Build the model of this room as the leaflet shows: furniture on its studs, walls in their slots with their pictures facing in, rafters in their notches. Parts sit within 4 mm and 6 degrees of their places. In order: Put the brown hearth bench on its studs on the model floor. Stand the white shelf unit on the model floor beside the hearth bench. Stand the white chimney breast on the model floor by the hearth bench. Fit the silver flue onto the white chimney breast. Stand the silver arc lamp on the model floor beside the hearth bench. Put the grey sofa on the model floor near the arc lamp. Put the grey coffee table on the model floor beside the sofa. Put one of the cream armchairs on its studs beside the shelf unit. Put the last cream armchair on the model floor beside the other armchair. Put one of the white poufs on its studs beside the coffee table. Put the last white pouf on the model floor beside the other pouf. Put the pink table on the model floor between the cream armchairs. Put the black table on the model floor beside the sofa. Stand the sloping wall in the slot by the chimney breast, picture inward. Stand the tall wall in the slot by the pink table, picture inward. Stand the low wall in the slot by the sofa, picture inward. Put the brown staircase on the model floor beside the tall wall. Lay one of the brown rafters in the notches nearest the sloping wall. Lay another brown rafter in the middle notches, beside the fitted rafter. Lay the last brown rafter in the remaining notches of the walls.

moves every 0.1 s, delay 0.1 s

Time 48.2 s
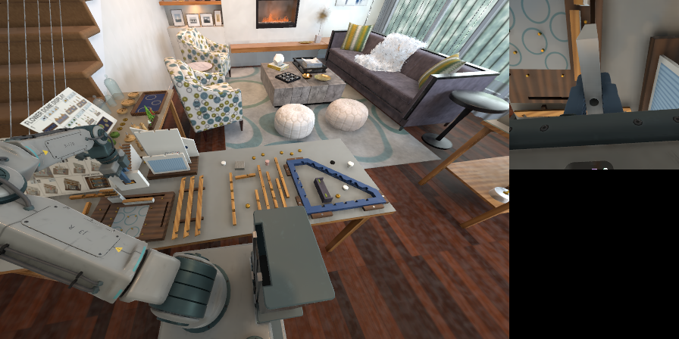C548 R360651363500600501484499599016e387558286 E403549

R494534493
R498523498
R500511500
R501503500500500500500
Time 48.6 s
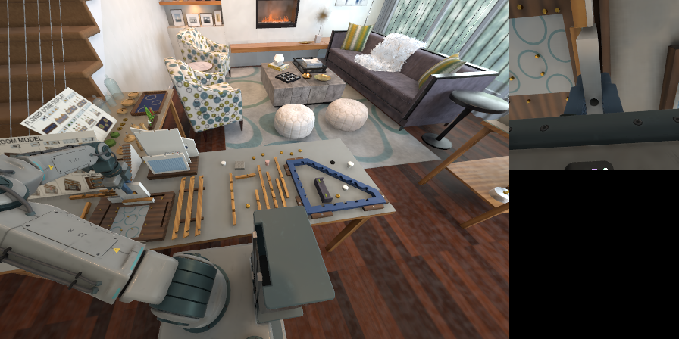C548 R358662362500600501488499599016e384563287 E403549

hold
hold
hold
R499501499
R498502497
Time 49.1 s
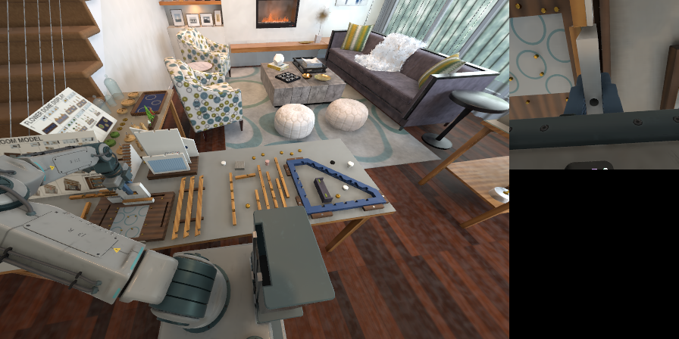C548 R359662362500600501488499599016e384563287 E403549

R498504497
R499504498500501500500
R499504499
R499504500
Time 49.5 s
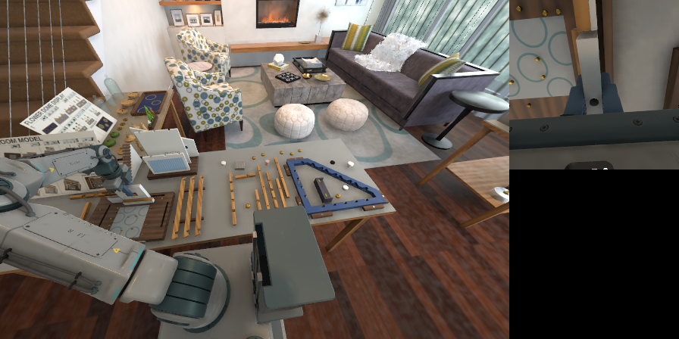C548 R358664361500600501489500599016e383564287 E403549

R500505500
R500505500
R500503500
hold
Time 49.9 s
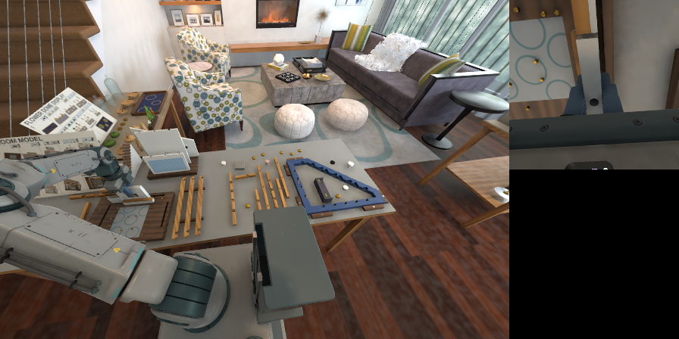C548 R358665361500600501489499599016e383565287 E403549

hold
R500500500
hold
hold
hold
R500500500500500500521
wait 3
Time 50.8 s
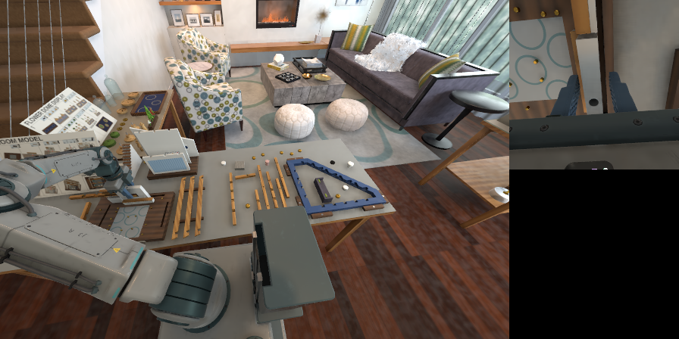C548 R358665361500600501489499599037e383565287 E403549

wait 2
R500490500
R500478500
R500462500
R498451498500499500500
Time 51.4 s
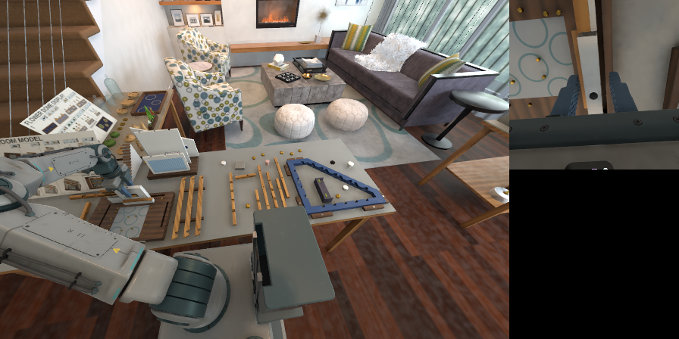C548 R358659361500600501489499599037e385560285 E403549

R489452488500493500500
R479462476500487500519
R468481464500481500500
R463497458500477500500
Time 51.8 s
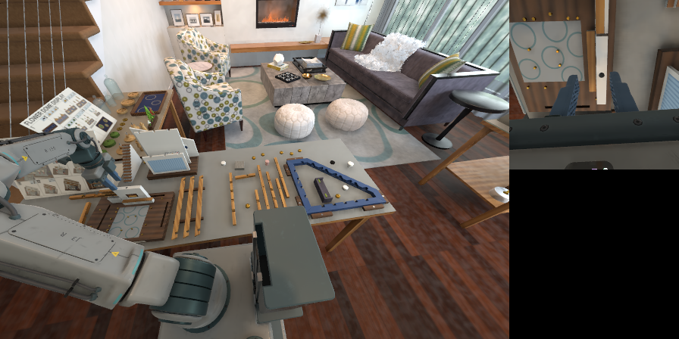C548 R352641354500600501476499597056e390553278 E403549

R460506455500475499500
R460509455500475500500
R460510455499475500500e492509481
R460509455499476500500
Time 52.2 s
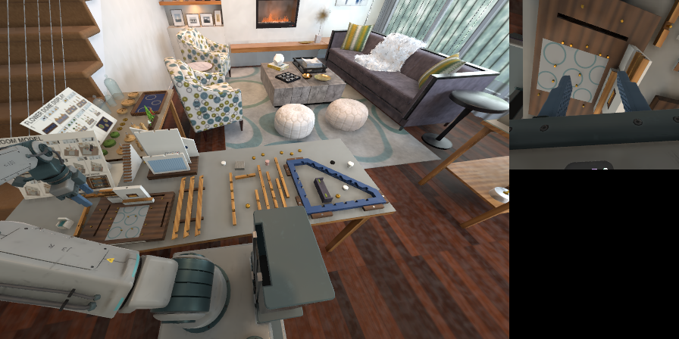C548 R335643334500600501443499582056e387555269 E403549

R460510455500476500500
R460511456500476500500
R462514457500476501500
R465517461500478501500
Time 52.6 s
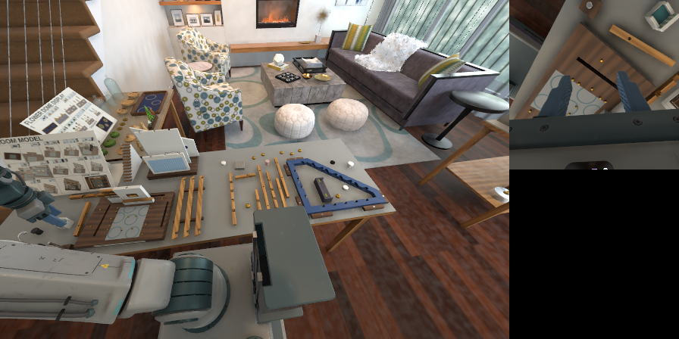C548 R318647315500600501417500556056e383560263 E403549

R474518471499484500500
R485518483499491500500
R494512494
R498503498500499501500
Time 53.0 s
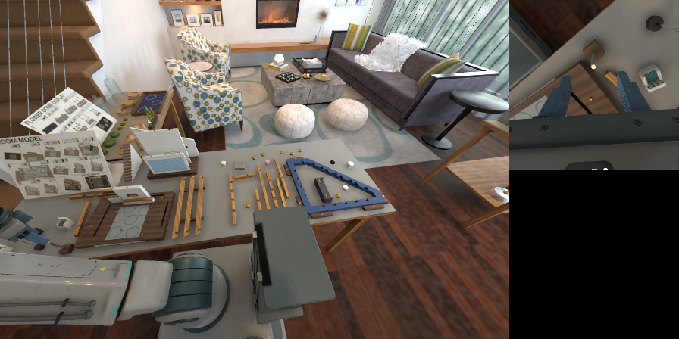C548 R309655304500600500408500538056e380566261 E403549

hold
hold
R501503500500494500478
R501508500500487500500
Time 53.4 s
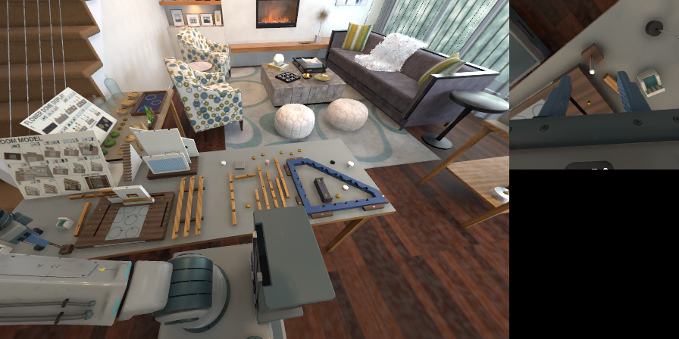C548 R309655304499600500407499537056e380566262 E403549

R502515501500481500500
R502521501500479500500
R502526500500486500500
R501528500
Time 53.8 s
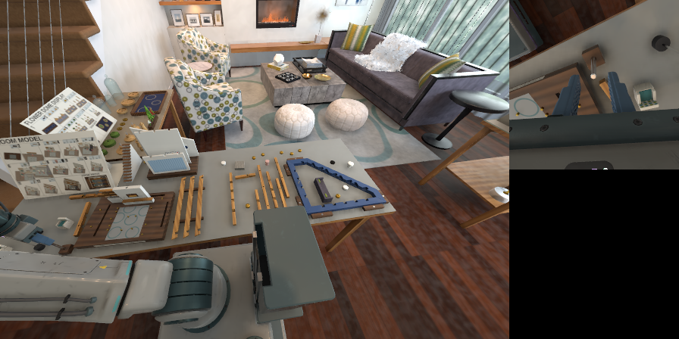C548 R309663304499600500401499511034e378568264 E403549

R500523500
R500516500500500500466
R500508500
hold
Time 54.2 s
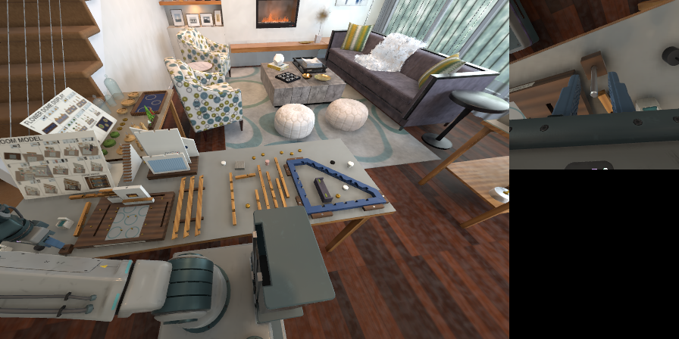C548 R309671304500600500400500509019e377571264 E403549

hold
hold
hold
R500492500
R501481501
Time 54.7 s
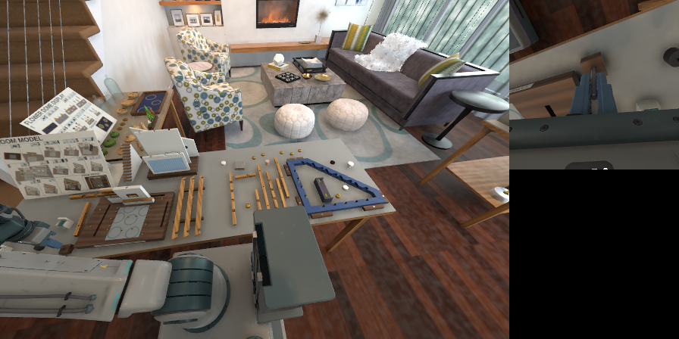C548 R309671304500600500400500509007e377571264 E403549

R503466503
R506456507e512479498
R515453516
R524457527500501500500
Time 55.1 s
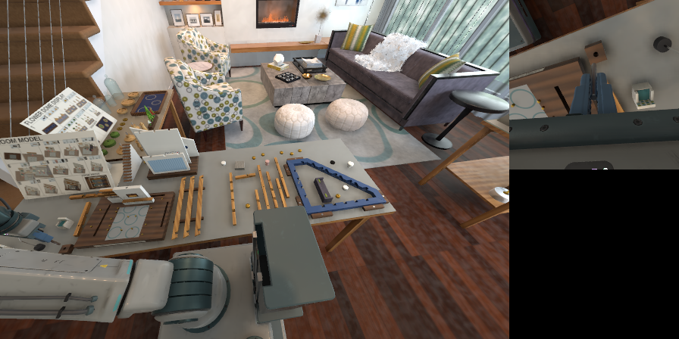C548 R312654308499600501400499509007e382562264 E403549

R532465537
R536475541500501499500
R539484544500501499500
R540488545
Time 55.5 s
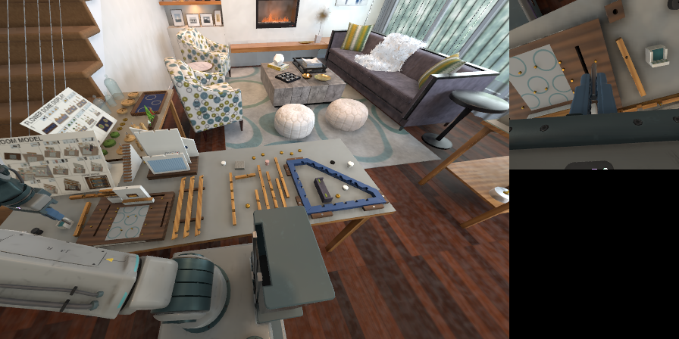C548 R327642325500600501401500511007e390552271 E403549

R540490546500502500500
R540491546
R540492546
R540492545500501500500
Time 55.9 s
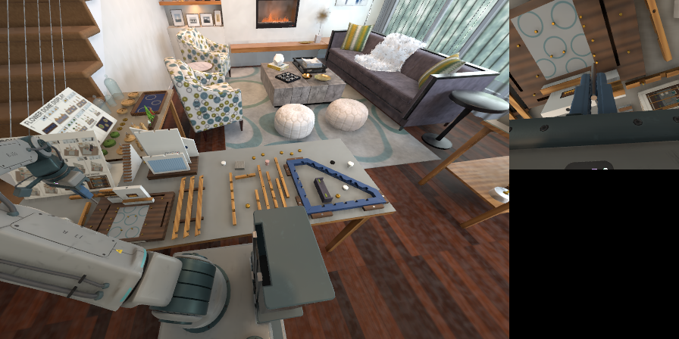C548 R344638345500600501401499513007e396547281 E403549

R536494541
R531498534500501500500
R520504523
R511508512
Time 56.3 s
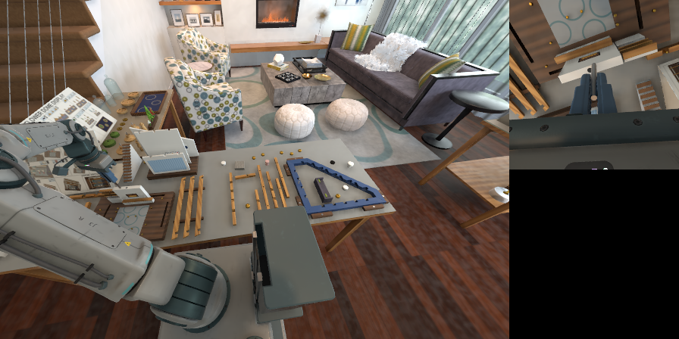C548 R357637359499600500401499514007e399546289 E403549

R504507504
R501503501
hold
hold
R499501500500501500500
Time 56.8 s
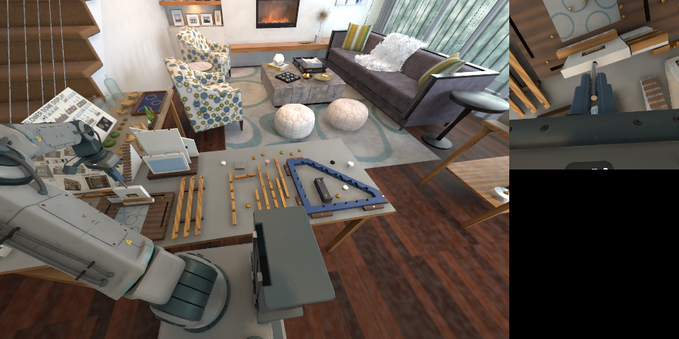C548 R358639361500600500401499514007e399547290 E403549

R499503501
R499505501
R500505500
R500505500
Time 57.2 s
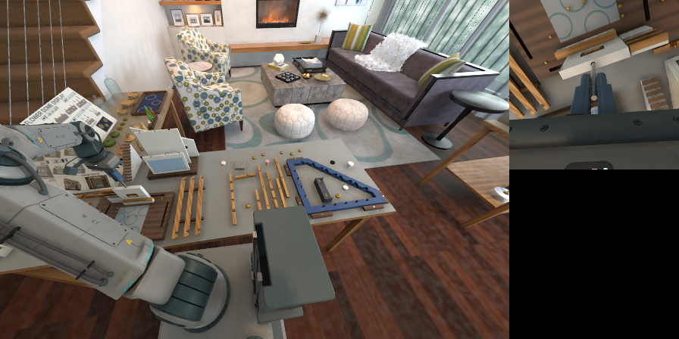C548 R357641361500600500401499515007e398547291 E403549

R500505500
R500505500
R500505500
R500505500
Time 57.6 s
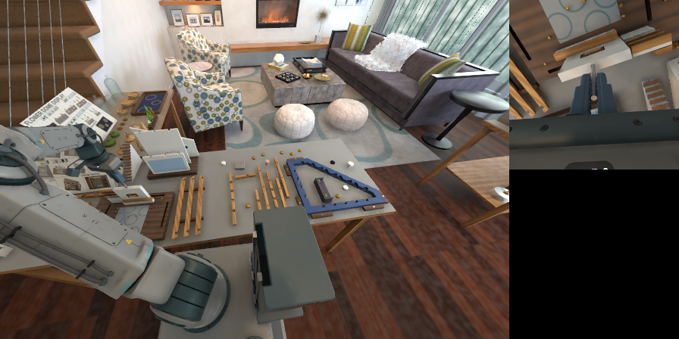C548 R357643361500600500401500515007e398548291 E403549

R500506500
R500505500
R500505500
R500504499
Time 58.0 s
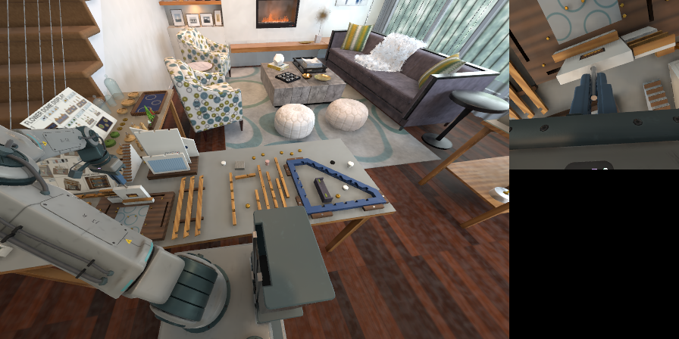C548 R357646361500600500401499515007e397549292 E403549

hold
hold
R500500500
hold
hold
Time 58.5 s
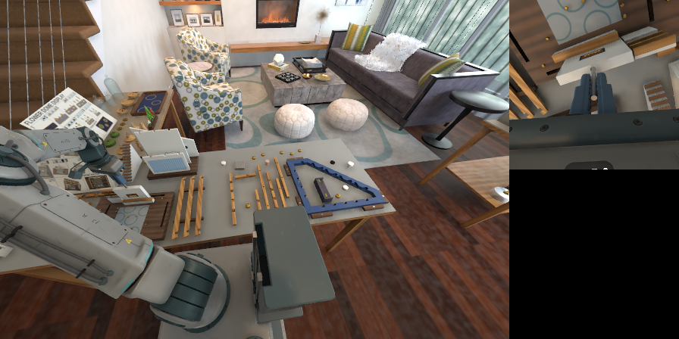C548 R357646361500600500401499515007e397549292 E403549

hold
R500500500500500500522
hold
hold
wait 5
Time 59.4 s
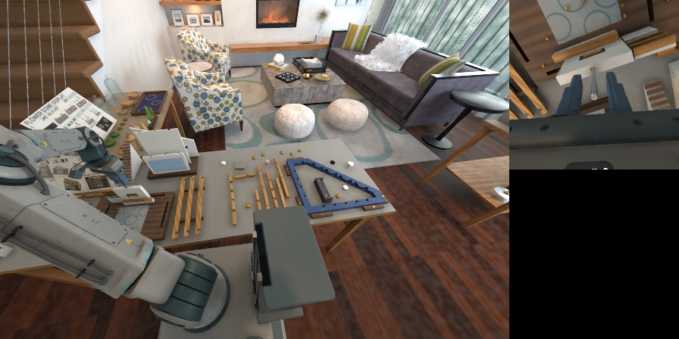C548 R357646361500600500401499515029e397549292 E403549

hold
hold
hold
hold
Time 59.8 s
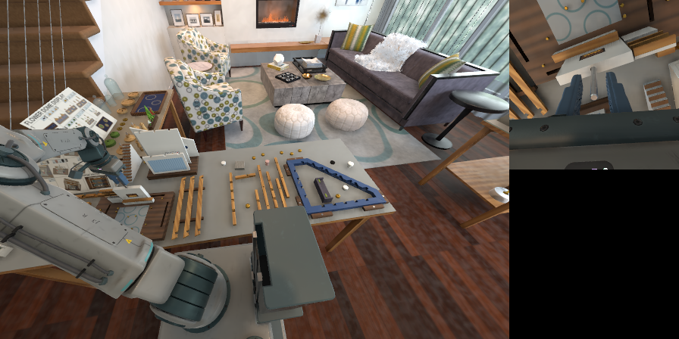C548 R357646361500600500401499515029e397549292 E403549

R500489500
R500476500
R500460500
R498450498
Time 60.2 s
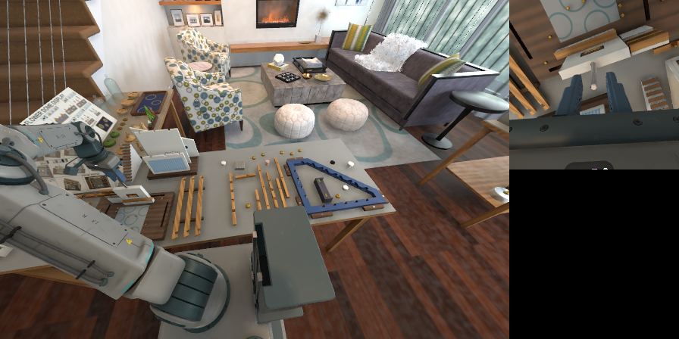C548 R357636361499600501401499515029e400546290 E403549

R490451491502497501500
R479461481504494502527
R467486471505491502500
R460510465507489503500
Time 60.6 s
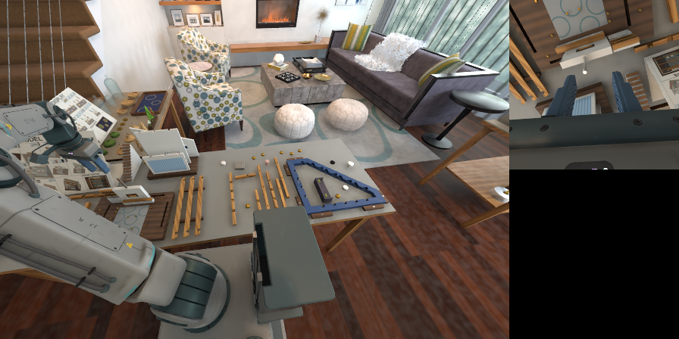C548 R349621354497600505400496507056e403541283 E403549

R457523463508488503500
R457524461508488503500
R457525462508488503500
R457525462508488503500
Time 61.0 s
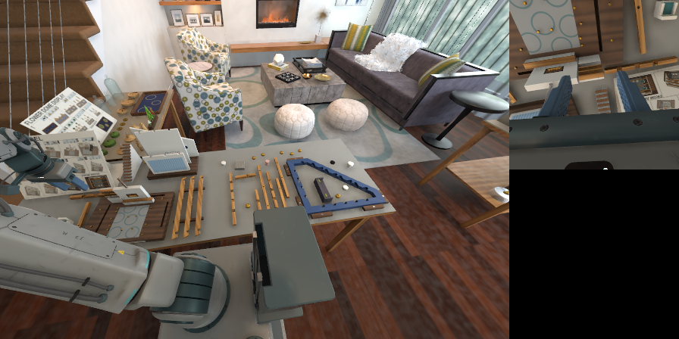C548 R331631337490598516401492488056e399543273 E403549

R458524463508489502500
R457524462508489502500
R457525462509488502500
R457524463509488502500e479525471
